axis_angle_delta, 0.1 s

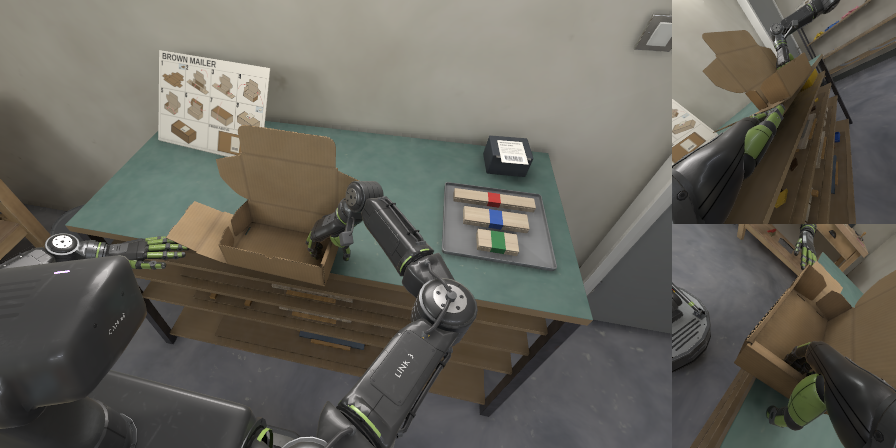R 544 -116 823, 0 -15 -99, 3 99 -15, 60, tips 15 10 124, 21 85 125, 4 84 125, -12 85 121, -28 86 110. L 430 329 762, 13 -43 -89, -48 76 -43, 28, tips 55 -104 75, 26 -140 101, 6 -152 104, -17 -144 98, -39 -123 86. Base. Camera -10 -272 1564, 66 17 -73, 23 -97 -2

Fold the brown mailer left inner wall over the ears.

right position: -0.1 -0.2 -1.3; rotation: -0.95 0.32 0.07 1.8; gripper: 6.5; thumb: 0.0 0.0 0.0; index: 0.0 0.8 0.0; middle: 0.0 0.4 0.1
left position: 3.6 0.9 2.1; rotation: -0.08 -0.81 -0.57 3.5; gripper: 2.8; thumb: 0.0 0.0 0.0; index: 0.0 -0.3 -0.4; middle: -0.1 -0.2 -0.2; ring: 0.0 -0.1 -0.1; little: -0.1 0.0 -0.1
base: 0.0 0.0 0.0
